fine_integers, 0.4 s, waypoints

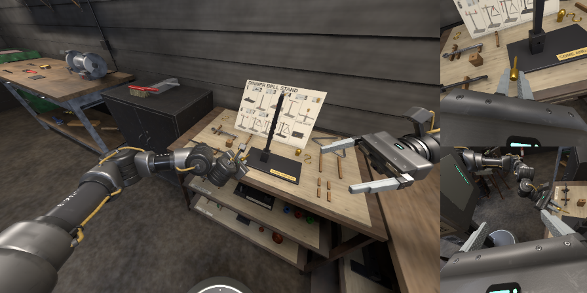R 364 -283 1070, 2 92 -40, 100 -2 0, 110. L 586 -99 858, 73 -45 -52, -67 -64 -39, 17. Base. Head 0 41. Camera 134 -1 1335, 75 0 -66, 0 -100 0
36377,-28270,106991,-15237,-14898,-9960,11000,58598,-9852,85821,23557,-13185,15236,1669,0,0,0,-13,7193

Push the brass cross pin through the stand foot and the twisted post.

36373,-28255,107003,-15237,-14898,-9962,11000,55794,-17110,83975,23734,-6388,15176,31,-21,0,5,-11,7193
